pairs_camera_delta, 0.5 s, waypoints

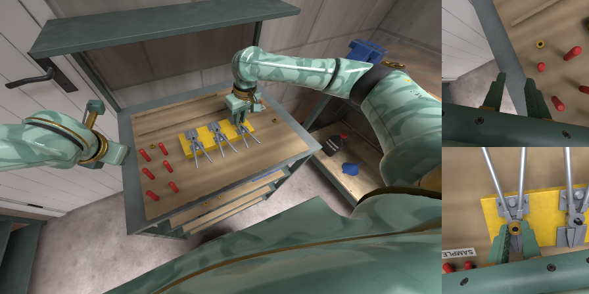R 70 -100 560, -1 55 83, -86 42 -29, 18. L -295 12 425, -21 10 97, 93 34 16, 30. Base. Camera 482, 0 -56 -83

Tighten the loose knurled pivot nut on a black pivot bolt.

R: position x=+0 y=+0 z=+0 rotation rx=-0.2 ry=+34.6 rz=+51.6 grip=-7 | L: position x=+0 y=+0 z=+0 | base forward=+0 left=+0 turn_left=+0.0
